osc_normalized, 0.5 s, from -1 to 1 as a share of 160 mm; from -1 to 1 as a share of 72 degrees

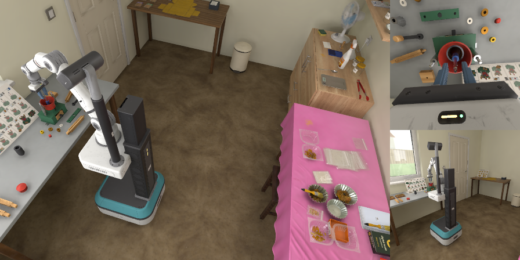R 608 -138 206, -1 0 -100, 0 100 0, 31. Base. Camera -667 831 1441, 12 -63 -77, -96 -27 7

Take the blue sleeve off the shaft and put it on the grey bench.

[-0.001, -0.002, -0.250, 0.000, 0.003, -0.002, 1.00, 0.000, 0.000, 0.000]
